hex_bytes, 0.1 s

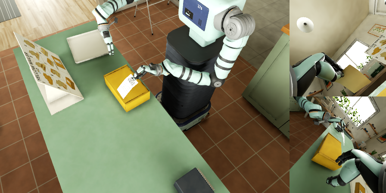R -202 804 872, 2 100 -8, 25 -9 -96, 48, tips 13 9 105, 18 70 106, 3 69 106. L -59 780 644, -78 33 -53, 28 94 19, 0, tips 13 -34 104, 18 -42 105, 4 -44 104. Base. Camera 1775, -1 83 56, 100 1 0

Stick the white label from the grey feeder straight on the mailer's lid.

80080080080080080066C8008008008008008008008008008F380C80F7F87F4801FFF800800800800800800800800800800800800
